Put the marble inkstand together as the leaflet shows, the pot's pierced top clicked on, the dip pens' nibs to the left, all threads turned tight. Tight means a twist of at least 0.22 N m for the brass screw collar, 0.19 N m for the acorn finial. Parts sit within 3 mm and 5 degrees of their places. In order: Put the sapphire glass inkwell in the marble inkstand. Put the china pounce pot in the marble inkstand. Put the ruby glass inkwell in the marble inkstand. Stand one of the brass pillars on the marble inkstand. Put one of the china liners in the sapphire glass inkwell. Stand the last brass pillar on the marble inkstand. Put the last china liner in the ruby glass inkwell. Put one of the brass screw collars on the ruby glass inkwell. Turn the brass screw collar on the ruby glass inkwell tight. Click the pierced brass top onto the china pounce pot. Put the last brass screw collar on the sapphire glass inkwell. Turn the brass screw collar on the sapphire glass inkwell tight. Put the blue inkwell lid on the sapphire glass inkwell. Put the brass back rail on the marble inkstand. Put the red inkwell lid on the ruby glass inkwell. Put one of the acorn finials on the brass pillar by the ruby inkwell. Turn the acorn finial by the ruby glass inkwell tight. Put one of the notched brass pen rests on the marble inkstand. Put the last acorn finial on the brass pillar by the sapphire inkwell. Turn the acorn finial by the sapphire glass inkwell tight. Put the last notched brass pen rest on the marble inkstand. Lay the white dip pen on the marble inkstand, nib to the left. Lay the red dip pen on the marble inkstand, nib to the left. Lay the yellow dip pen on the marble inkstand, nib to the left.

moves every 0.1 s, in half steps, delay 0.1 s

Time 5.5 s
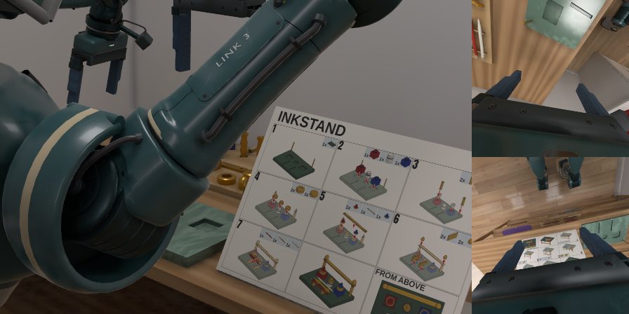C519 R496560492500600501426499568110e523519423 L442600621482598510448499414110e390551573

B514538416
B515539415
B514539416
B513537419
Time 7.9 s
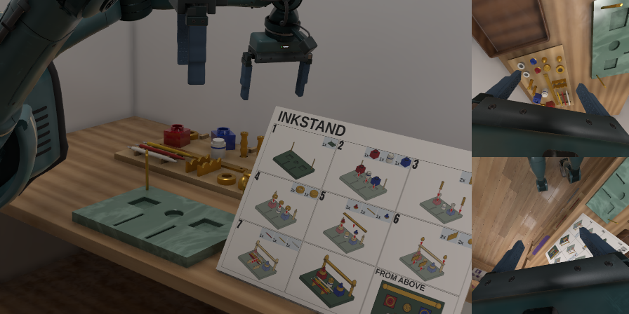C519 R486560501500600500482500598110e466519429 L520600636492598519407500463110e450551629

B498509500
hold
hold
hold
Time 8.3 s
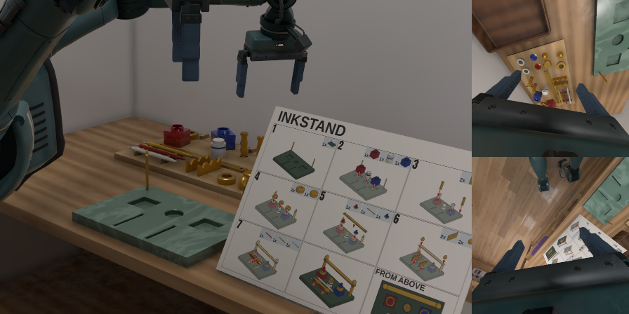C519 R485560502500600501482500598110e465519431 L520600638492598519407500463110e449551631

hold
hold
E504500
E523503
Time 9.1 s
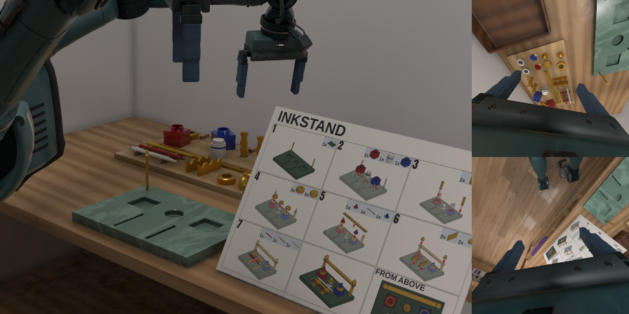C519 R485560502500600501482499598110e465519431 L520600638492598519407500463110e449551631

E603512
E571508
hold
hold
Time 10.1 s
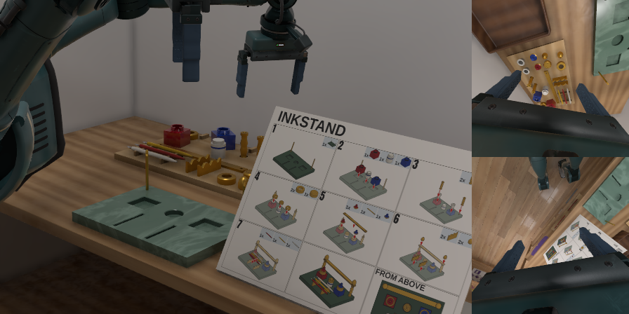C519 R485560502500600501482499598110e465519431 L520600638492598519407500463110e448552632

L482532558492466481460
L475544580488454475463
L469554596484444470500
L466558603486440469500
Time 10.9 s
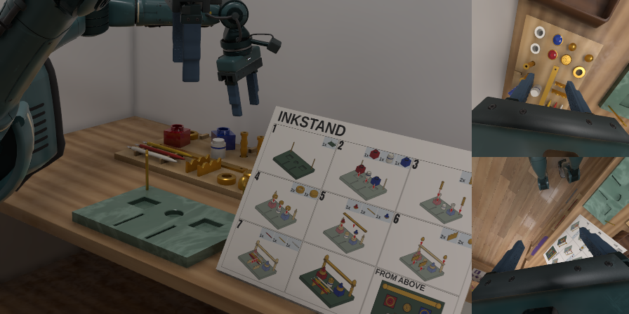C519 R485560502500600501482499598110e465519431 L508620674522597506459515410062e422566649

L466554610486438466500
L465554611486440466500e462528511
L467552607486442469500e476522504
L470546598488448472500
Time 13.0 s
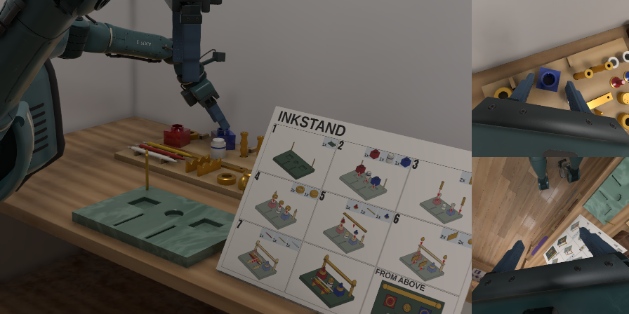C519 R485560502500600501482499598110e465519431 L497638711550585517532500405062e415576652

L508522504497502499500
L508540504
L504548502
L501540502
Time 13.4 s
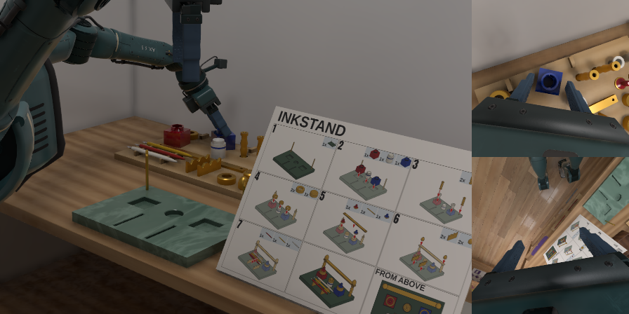C519 R485560502500600501482499598110e465519431 L498645711551585515531498405062e420580650

L498526501
L502510499
hold
hold
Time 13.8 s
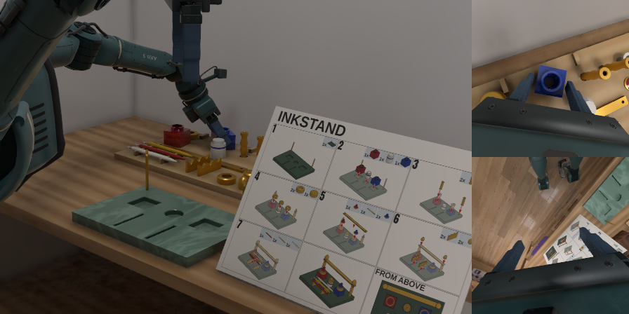C519 R485560502500600501482499598110e465519431 L498648711551585516532498405062e421581650

L498500501500500500460
L498500501500500500460
L500500500500500500460
L500500500500500500460
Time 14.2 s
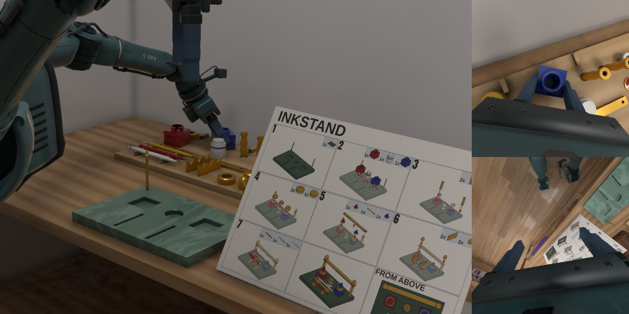C519 R485560502500600501482499598110e465519431 L498648712551585516532499405048e421581650

L500500500500500500490
L500500500500500500490
L500500500500500500490
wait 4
L500492500
L502480499
L502454499499498498500
L502434492499500498500
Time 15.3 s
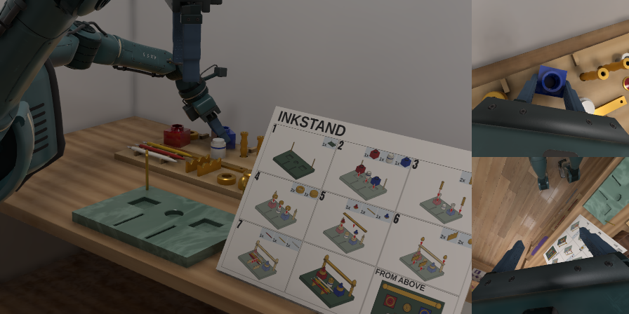C519 R485560502500600501482500598110e465519431 L498646711551585516532499405048e419579651

L500424471499506498500
L498436443500512500500
L496460409500520500500
L495484382499528498500
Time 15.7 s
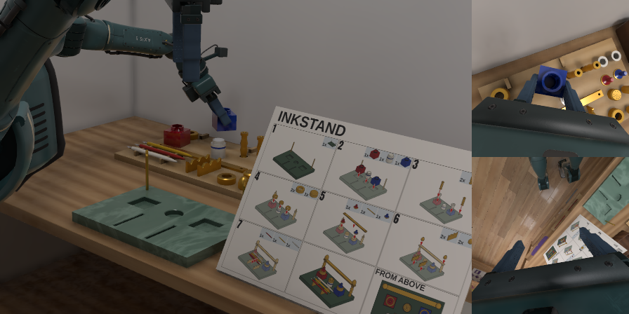C519 R485560502500600501482500598110e465519431 L498632703552585513527499404048e407574653

L495498368499532498500
L493504362500532500500
L494506359500532500500
L494506359497532499500
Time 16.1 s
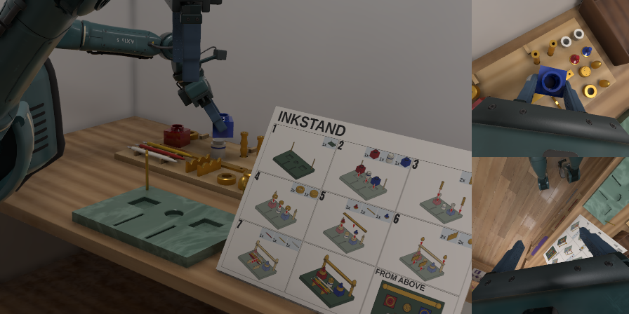C519 R485560502500600501482500598110e465519431 L497632676553584502505500400048e395575653

L492504360497532499500
L492506360498532501500
L492506360500532500500
L491506359500534500500
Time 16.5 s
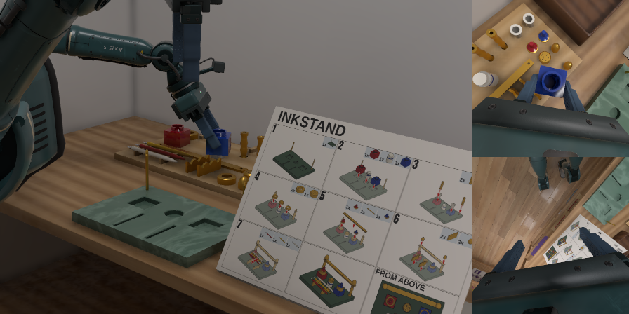C519 R485560502500600501482500598110e465519431 L495633647553584490483499402048e392576652

L492504360497534499500
L491504359497532499500
Re501500502 L490506361498532501500e540490502
L489506363500532500500e553486500
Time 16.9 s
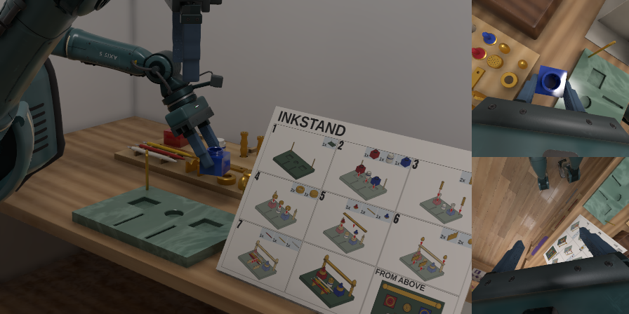C519 R485560502500600501482500598110e465519431 L494634618549584478461499408048e397575653

L490506369500530500500
L488516380498528501500
L492528406498522501500
L495538436499516498500
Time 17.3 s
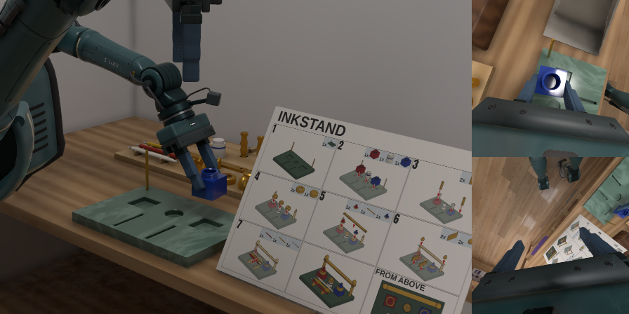C519 R485560502500600501482500598110e465519431 L492637592543585469442500419048e410573652

L497538468
L498530489
L497518499500500500500
L498506501
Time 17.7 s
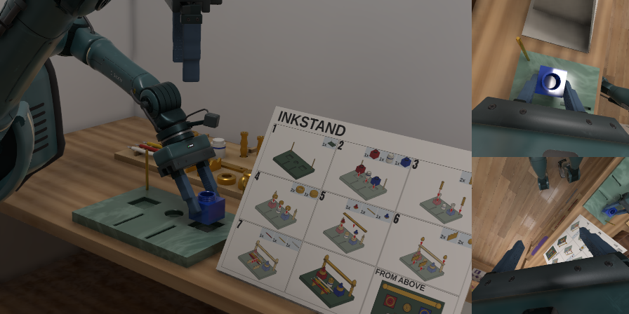C519 R485560502500600501482500598110e465519431 L492644586542584467438500421048e414575652

hold
hold
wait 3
L501500502
L501504504
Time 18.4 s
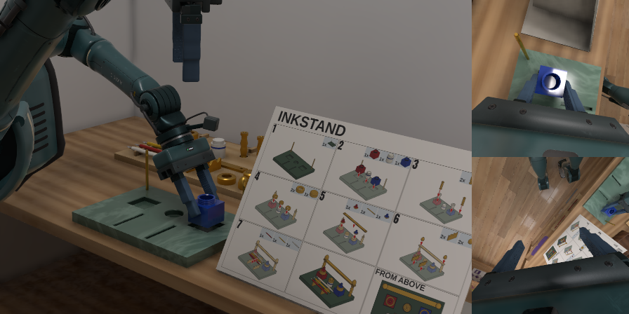C519 R485560502500600501482499598110e465519431 L492644586542584467438500421048e414575652

L501506504501500502500
L501508504
L501508504501502502500
L499510503
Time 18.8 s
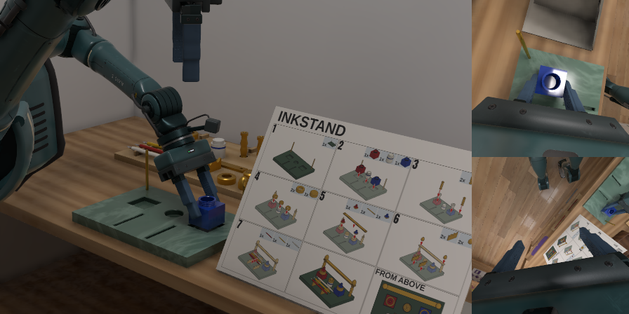C519 R485560502500600501482499598110e465519431 L492646587541585467438500422048e415575652

L500510500
L500512500
L500512500
L499516503e507500500
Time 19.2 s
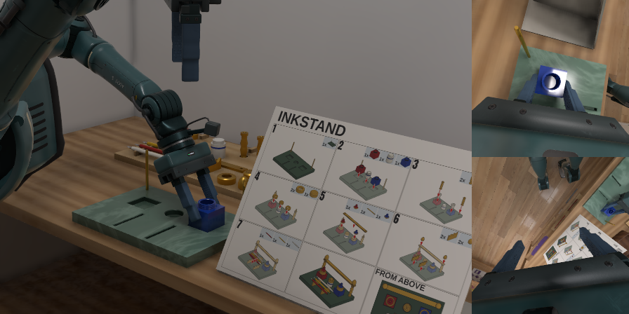C519 R485560502500600501482499598110e465519431 L491648587541585467438500422048e415576652

L503512501e509496499
hold
hold
hold
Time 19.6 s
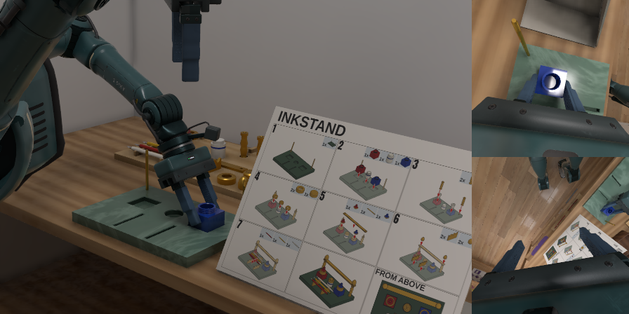C519 R485560502500600501482499598110e465519431 L492649587541585467438500422048e416575651

L500500500
hold
hold
hold
L500500500500500500514
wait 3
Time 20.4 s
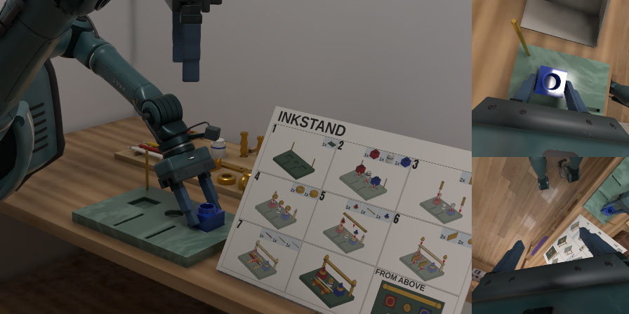C519 R485560502500600501482499598110e465519431 L492649587541585467438500422062e416575651

hold
L500496500
L500490500
L500478500
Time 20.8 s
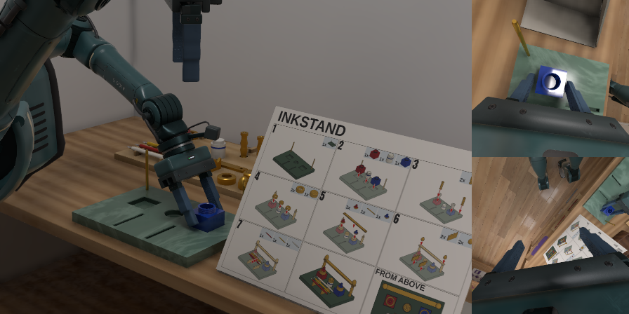C519 R485560502500600501482499598110e465519431 L492648587541585467438500422062e416575651

L501468502
L502460511498496501500
L502458528499492503488
L504466560502482506500
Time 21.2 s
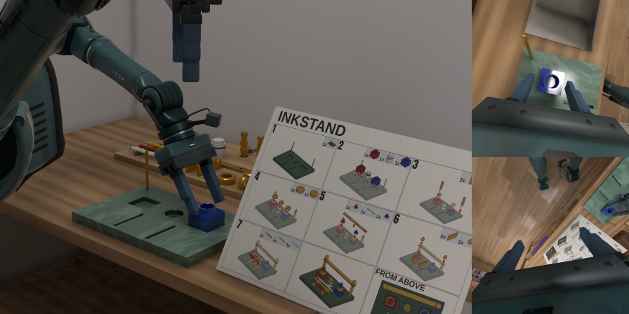C519 R485560502500600501482499598110e465519431 L492641590541585468440499420057e412574652

L507478595501474509500
L507490621502466513500
L508498632502464513500
L508502640503460515500
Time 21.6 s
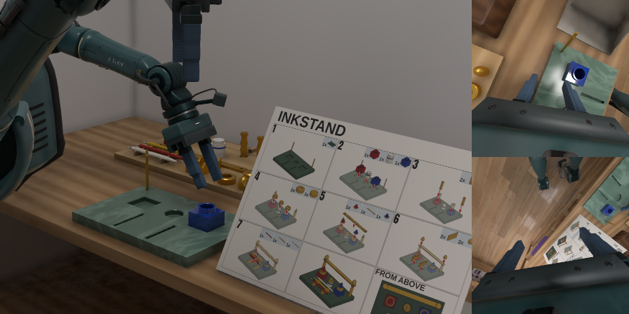C519 R485560502500600501482499598110e465519431 L493638613540589478459495409050e402574653

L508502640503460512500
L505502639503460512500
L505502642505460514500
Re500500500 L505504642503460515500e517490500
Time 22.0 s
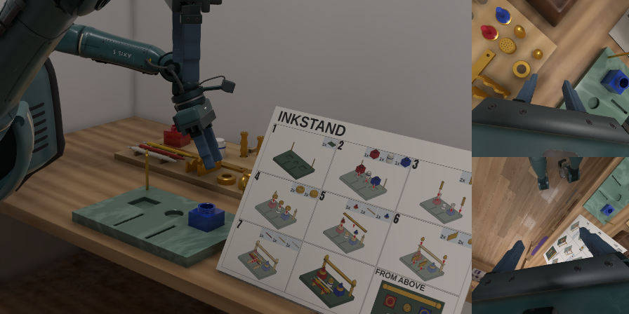C519 R485560502500600501482499598110e465519431 L494638642536593490487494401050e400575653

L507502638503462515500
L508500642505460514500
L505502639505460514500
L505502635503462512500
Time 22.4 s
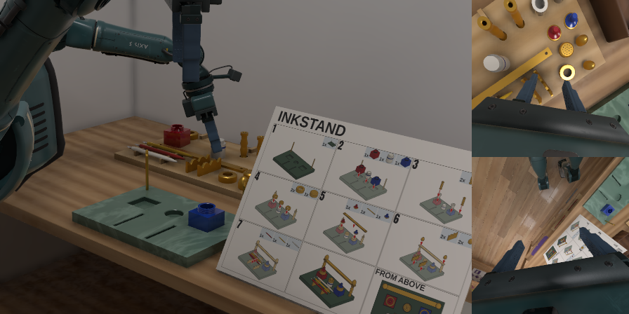C519 R485560502500600501482499598110e465519431 L495638671528596500516495401050e407573653

L504502623503466512500
L503502593504474509500
L504500563505482507500
L503500532502490503500
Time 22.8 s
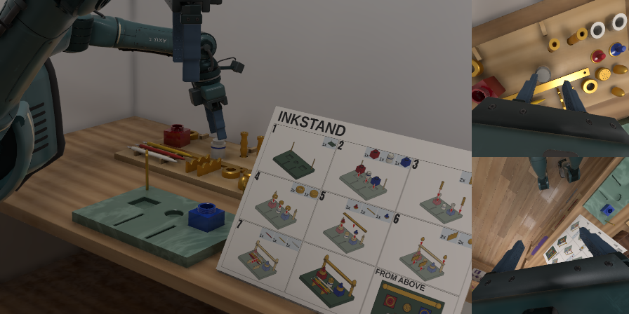C519 R485560502500600501482499598110e465519431 L495638691521598505535498406050e419573651

L502500511
L501502502
hold
hold
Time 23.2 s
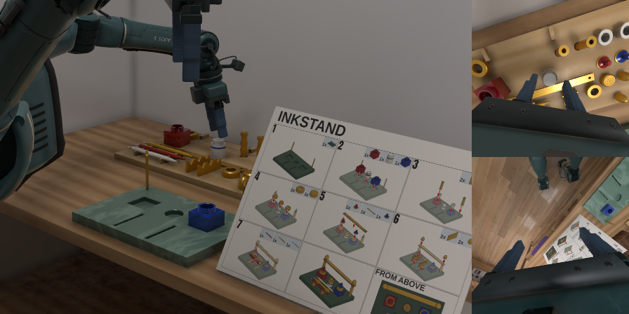C519 R485560502500600501482499598110e465519431 L495638692520598506536498407050e421573650

hold
hold
L500512500
L500526500
L500540500
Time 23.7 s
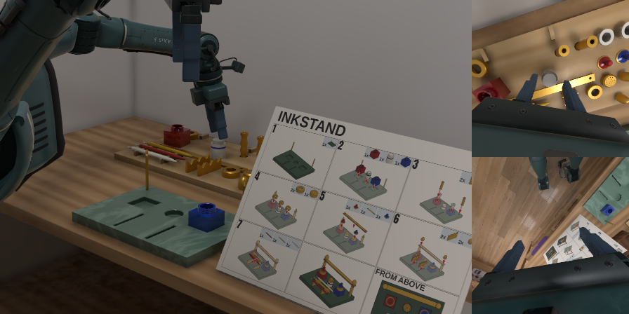C519 R485560502500600501482499598110e465519431 L495641692520598506536498407050e421574650

L498546501501500502500e509508499
L498536501
L500522500
hold
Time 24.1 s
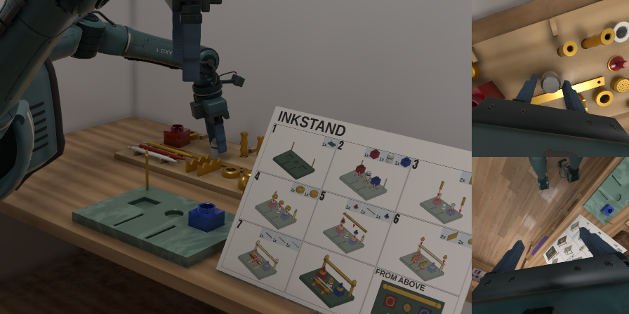C519 R485560502500600501482499598110e465519431 L495648692520598506536499407050e423576650

hold
hold
L500500500502500499460
L500500500502500499460
L500500500500500500460
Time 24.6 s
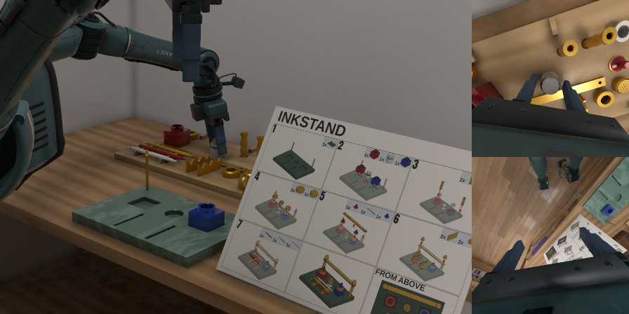C519 R485560502500600501482499598110e465519431 L495649692520598507536499407044e423576650

L500500500498500501461
hold
hold
hold
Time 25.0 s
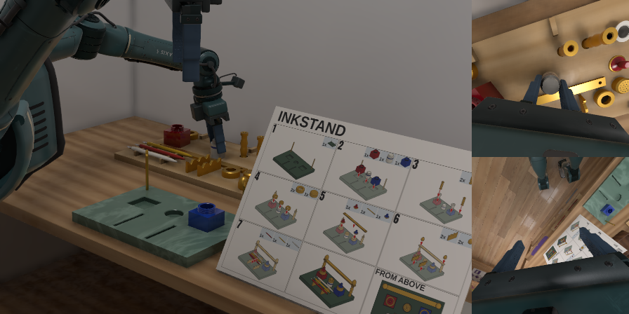C519 R485560502500600501482499598110e465519431 L495648692520598507536499407035e423576650

hold
L500492500
L499482498500502500500
L499462491501504497500
L496446481499510498500
L491444455500524500500
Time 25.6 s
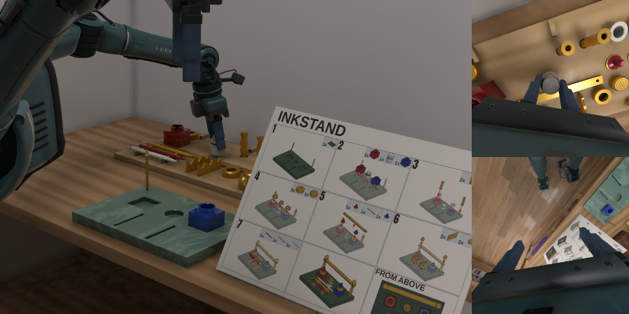C519 R485560502500600501482499598110e465519431 L495643691521598507534499406035e419573651

L485456428500540500500
L480478403500556500500
L476494386498566501500
L475504379498568501500
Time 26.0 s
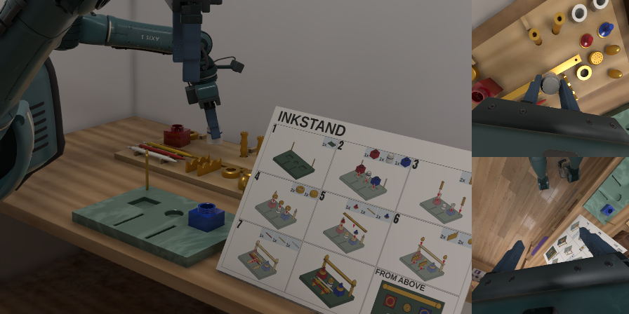C519 R485560502500600501482499598110e465519431 L492636675522598501504500400035e407572653

L475504374498570501500
L474504377498570501500
L473504375498570501500
L473506378498568501500
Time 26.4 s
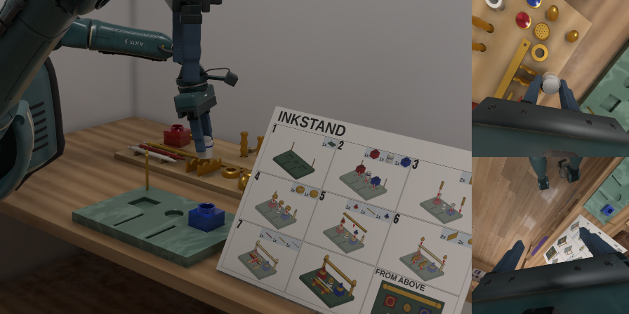C519 R485560502500600501482499598110e465519431 L487637650519598491456500410035e401574653

L472504377498570501500
L471504379498568501500
Re500502500 L471506379498568501500e522490500
L471506379498568501500
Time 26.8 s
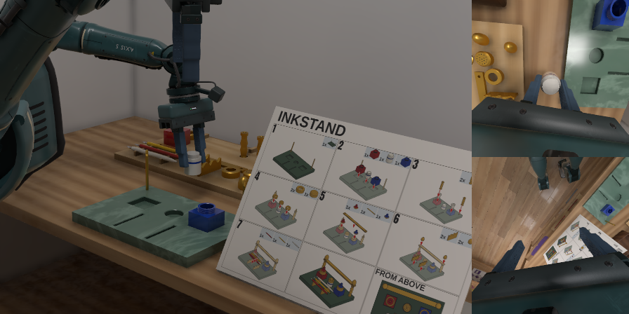C519 R485560502500600501482500598110e465519431 L481637625512598483419500442035e403573653

L473506385498566501500
L477518402498556501500
L483528429497542499500
L491530458497524499500
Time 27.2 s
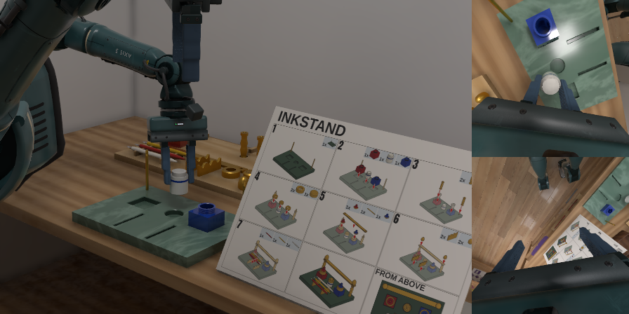C519 R485560502500600501482499598110e465519431 L476640603504598480402500482035e411572652

L496524483498510501500
L499512496
L500504500
hold
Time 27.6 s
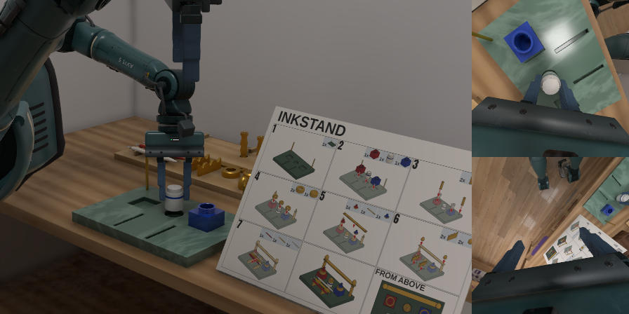C519 R485560502500600501482499598110e465519431 L475645600502598479401500489035e413573652

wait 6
L500500500
L500504500
L500508500
L500510500
L500510500
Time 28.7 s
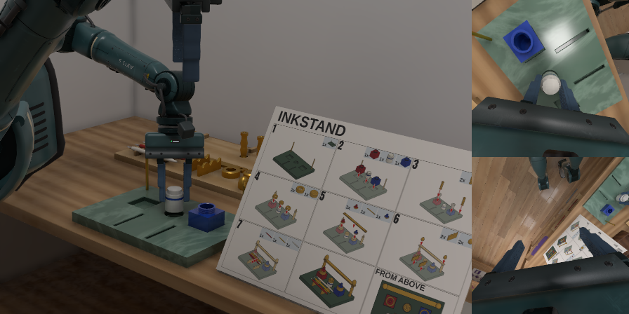C519 R485560502500600501482499598110e465519431 L475646600502598479401500489035e414573652

L500510500
L500510500
L500510500502500499500
L500510500
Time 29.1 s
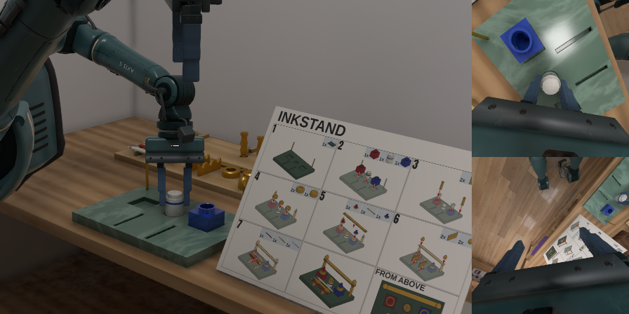C519 R485560502500600501482499598110e465519431 L475648600502598479401499489035e414573652

L500510500
hold
hold
hold
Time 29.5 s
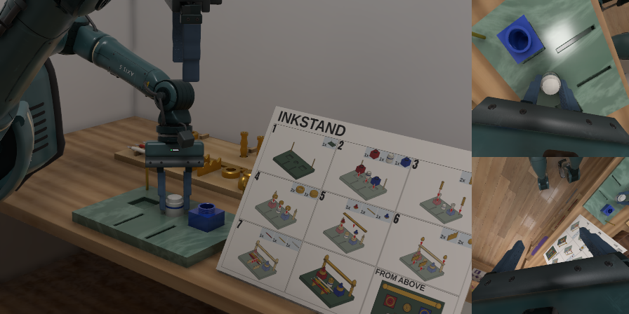C519 R485560502500600501482499598110e465519431 L475649600502598479401500489035e415574652

L500502500500500500515
hold
hold
hold
hold
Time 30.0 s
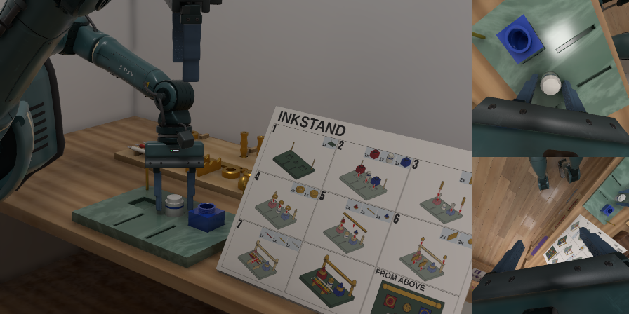C519 R485560502500600501482499598110e465519431 L475650600502598479401500489050e415574652

hold
L500496500
L500492500
L500482500
L498470501
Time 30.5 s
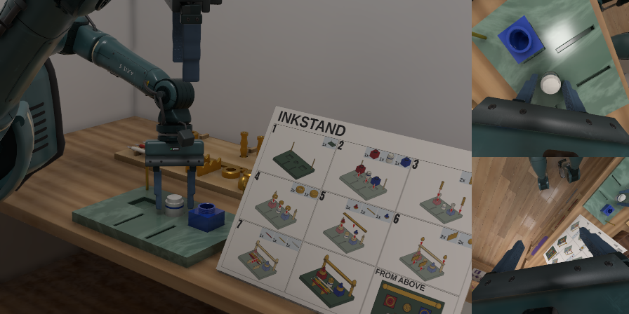C519 R485560502500600501482499598110e465519431 L475648600502598479401500489050e414574652

L499456503e487484502
L500442510
L499442530503504501512
L496448558506508501500
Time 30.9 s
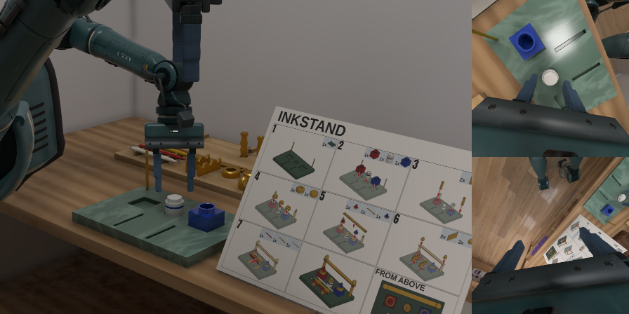C519 R485560502500600501482499598110e465519431 L475637603502598480401500490053e410571652

L496466590509512499500
L496484614511516498500
L496496629513520498500
L494500633513520498500
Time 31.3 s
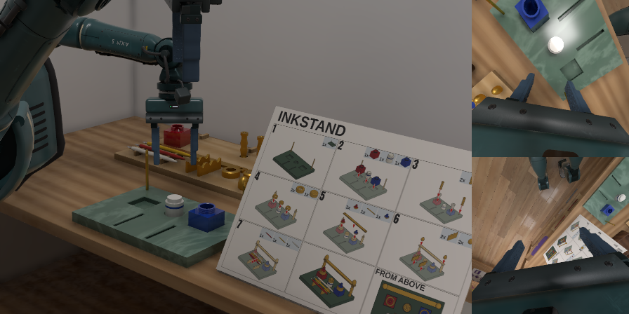C519 R485560502500600501482499598110e465519431 L474632625502599486400502501062e401573653

L494502633513520498500
L491502637513518498500
L494502637515520497500
L496500636515520497500
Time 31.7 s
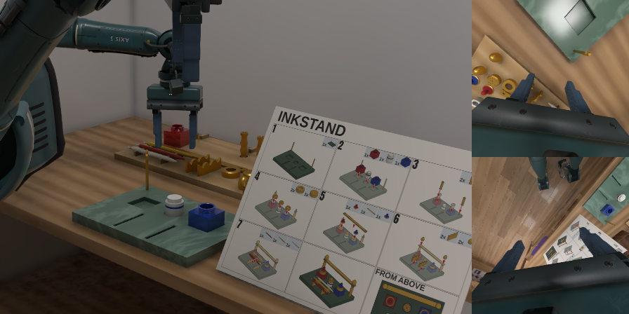C519 R485560502500600501482499598110e465519431 L472632652503600494401503515062e395574653

L495502634515520497500
L496502636515518497500
L495500634515518497500
Re499500498 L495500634513520498500e530488501
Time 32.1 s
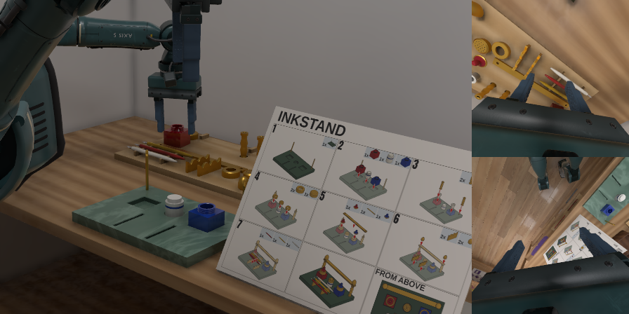C519 R485560502500600501482499598110e465519431 L470633680504600503404503528062e397574653

L496500633515520497500
L499500634515520497500
L496508622513518498500
L499516598512514499500
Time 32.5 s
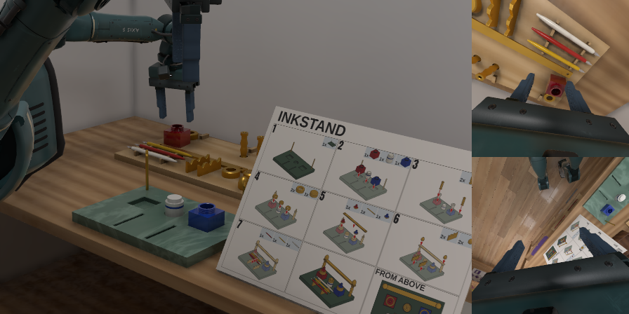C519 R485560502500600501482499598110e465519431 L469633706507599510409502542062e408572653

L500522568511510498500
L503522537
L503518515
hold
